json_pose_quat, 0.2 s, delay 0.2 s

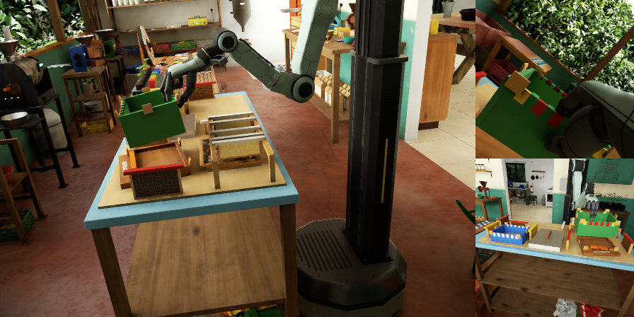R 640 155 1072, 31 3 -95, 95 11 31, 7, tips 20 46 147, 30 72 150, 7 72 150, -14 52 68. Base. Camera 537 1425 1403, -6 -91 -40, -99 10 -8
{"arm": {"position": [0.640, 0.155, 1.072], "rotation": [0.107, 0.659, 0.736, 0.114], "gripper": 0.007, "thumb": [0.020, 0.046, 0.147], "index": [0.030, 0.072, 0.150], "middle": [0.007, 0.072, 0.150], "ring": [-0.014, 0.052, 0.068]}, "base": [0.000, 0.000, 0.000]}

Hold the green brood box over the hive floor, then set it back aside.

{"arm": {"position": [0.642, 0.187, 1.027], "rotation": [0.101, 0.622, 0.766, 0.124], "gripper": 0.000, "thumb": [0.024, 0.073, 0.136], "index": [0.027, 0.055, 0.144], "middle": [0.007, 0.055, 0.141], "ring": [-0.014, 0.052, 0.069]}}
